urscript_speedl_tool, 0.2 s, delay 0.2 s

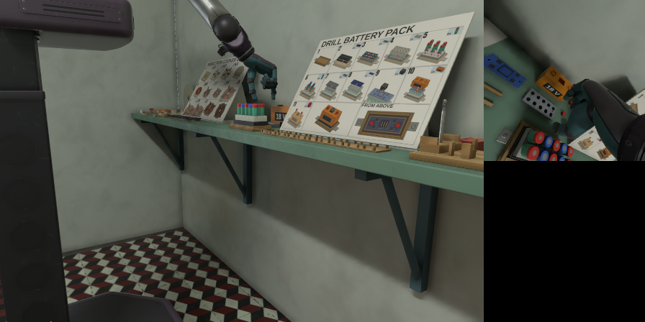R 73 5 1116, 13 98 -12, 86 -6 50, 36, tips 15 12 124, 15 81 125, 6 43 74, -10 40 66, -21 39 60. Base. Camera 907, 0 19 98, 100 0 0

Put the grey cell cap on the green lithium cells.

speedl(in_tool([0.013, 0.012, 0.036, 0.01, 0.11, 0.05]), a=5)
rq_move(161)
set_thumb([0.000, 0.000, 0.000])
set_index([0.000, 0.000, 0.000])
set_middle([0.000, 0.000, 0.000])
set_ring([0.000, 0.000, 0.000])
set_little([0.000, 0.000, 0.000])
set_base([0.000, 0.000, 0.00])
